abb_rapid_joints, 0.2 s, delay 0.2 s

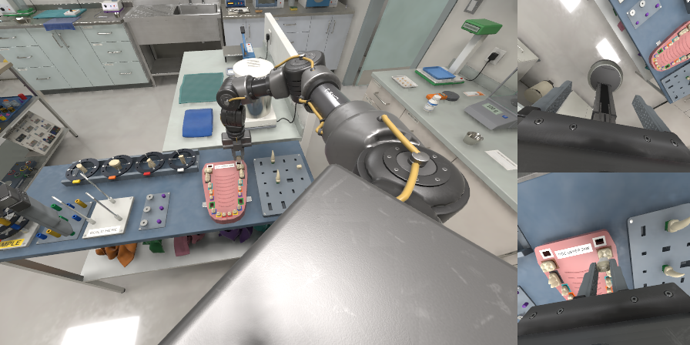R joints 84 45 -106 77 -69 1 -19, 556 -410 106, -1 1 -100, -61 -79 0, 22. L joints 138 20 -100 126 -67 40 -160, 371 112 463, 0 0 -100, 0 -100 0, 110. Torso joints 911. Base. Head -47 52. Camera 102 -55 717, 43 -45 -78, -73 -69 0
T_ROB_R: MoveAbsJ [84.1,44.5,-106.1,77.4,-69.4,0.6,-18.5], vmax, fine, tool0;
T_ROB_R: g_MoveTo 21.7;
T_ROB_L: MoveAbsJ [137.8,19.6,-100.1,125.5,-66.8,39.9,-159.6], vmax, fine, tool0;
T_ROB_L: g_MoveTo 110.0;
Set_torso [911.3];
Set_base [0.0,0.0,0.0];
Set_head [-46.6,51.6];

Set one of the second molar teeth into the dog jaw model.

T_ROB_R: MoveAbsJ [84.2,26.9,-108.4,53.9,-69.6,8.1,-22.8], vmax, fine, tool0;
T_ROB_R: g_MoveTo 0.0;
T_ROB_L: MoveAbsJ [137.8,19.6,-100.0,125.6,-66.8,40.0,-159.5], vmax, fine, tool0;
Set_base [0.1,0.0,0.0];
